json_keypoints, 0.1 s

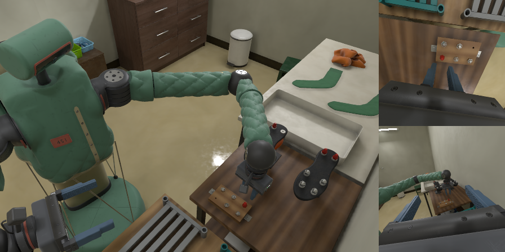R 621 -82 406, 17 98 -7, 98 -17 8, 110. L 731 360 113, 0 1 -100, -100 -2 0, 27. Camera 969 -133 928, -54 48 -70, 66 75 1
{"right": {"points": [600.6, -199.6, 414.6, 557.5, -70.9, 400.3, 685.2, -92.6, 411.4]}, "left": {"points": [731.1, 359.8, 233.3, 707.2, 359.9, 113.4, 754.6, 361.0, 113.3]}}

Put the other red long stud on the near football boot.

{"right": {"points": [599.9, -199.9, 414.7, 556.9, -71.1, 400.5, 684.5, -92.9, 411.7]}, "left": {"points": [730.2, 361.3, 195.1, 707.1, 360.2, 75.0, 754.4, 361.9, 75.3]}}
